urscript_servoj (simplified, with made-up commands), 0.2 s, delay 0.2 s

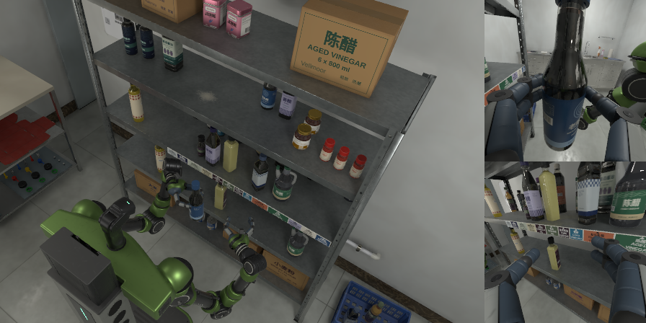R joints 37 24 137 106 -99 75, 502 -245 978, 85 52 -9, 52 -85 0, 78, tips 0 -48 145, 12 47 147, -12 47 146. L joints -9 42 118 126 -102 74, 416 -59 1071, -12 -99 0, -99 12 0, 56, tips 0 35 144, 12 -38 146, -12 -38 146. Torso joints 272. Base. Camera -356 -683 2442, 59 32 -74, 55 -83 8
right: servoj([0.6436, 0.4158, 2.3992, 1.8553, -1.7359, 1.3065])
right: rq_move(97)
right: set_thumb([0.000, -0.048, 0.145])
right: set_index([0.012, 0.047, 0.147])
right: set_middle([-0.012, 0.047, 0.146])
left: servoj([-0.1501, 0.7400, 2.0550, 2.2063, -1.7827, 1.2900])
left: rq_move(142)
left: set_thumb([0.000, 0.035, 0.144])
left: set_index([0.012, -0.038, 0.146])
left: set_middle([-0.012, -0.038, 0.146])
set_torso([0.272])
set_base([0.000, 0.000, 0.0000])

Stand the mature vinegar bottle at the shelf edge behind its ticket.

right: servoj([0.6440, 0.4151, 2.4005, 1.8559, -1.7357, 1.3066])
right: rq_move(96)
right: set_index([0.012, 0.048, 0.147])
right: set_middle([-0.012, 0.048, 0.146])
left: servoj([-0.1500, 0.7417, 2.0561, 2.2072, -1.7807, 1.2910])
left: rq_move(172)
left: set_thumb([0.000, -0.003, 0.129])
left: set_index([0.012, -0.004, 0.137])
left: set_middle([-0.012, -0.004, 0.137])
set_base([-0.005, -0.125, -0.0005])
